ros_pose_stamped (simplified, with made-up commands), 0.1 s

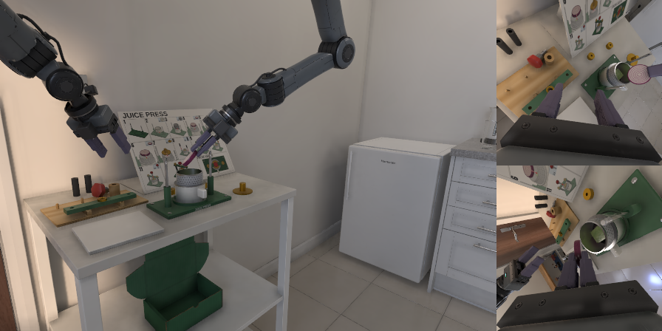R 225 -13 170, 40 58 -71, -41 -58 -70, 10. L 323 185 184, 22 -54 -81, -78 -60 19, 60. Base. Camera -475 495 334, 68 -70 -24, -72 -70 1
right_pose: {position: {x: 0.2249, y: -0.0132, z: 0.1702}, orientation: {x: -0.882, y: 0.278, z: -0.111, w: 0.365}}
right_gripper: {position: 0.0103}
left_pose: {position: {x: 0.3226, y: 0.1847, z: 0.1836}, orientation: {x: 0.865, y: -0.397, z: 0.222, w: 0.211}}
left_gripper: {position: 0.0600}
base: {forward: 0.0000, left: 0.0000, turn_left: 0.000}

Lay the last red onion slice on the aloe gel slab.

right_pose: {position: {x: 0.2321, y: -0.0231, z: 0.1633}, orientation: {x: -0.872, y: 0.307, z: -0.126, w: 0.361}}
right_gripper: {position: 0.0080}
left_pose: {position: {x: 0.3607, y: 0.1915, z: 0.1729}, orientation: {x: 0.903, y: -0.331, z: 0.214, w: 0.173}}
left_gripper: {position: 0.0579}
base: {forward: 0.0000, left: -0.0001, turn_left: 0.000}
